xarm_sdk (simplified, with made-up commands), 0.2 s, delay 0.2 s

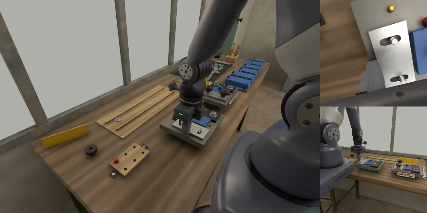R 324 -46 66, 1 0 -100, -2 -100 0, 0. Base. Camera 157 352 438, 48 -69 -54, -81 -58 2
arm.set_servo_cartesian([323.6, -46.5, 65.7, -179.8, -0.3, -1.0])
arm.set_gripper_position(0)
base.move(0.0, 0.0, 0.0)

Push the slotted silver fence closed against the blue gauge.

arm.set_servo_cartesian([323.3, -54.0, 65.6, -179.9, -0.3, -1.0])
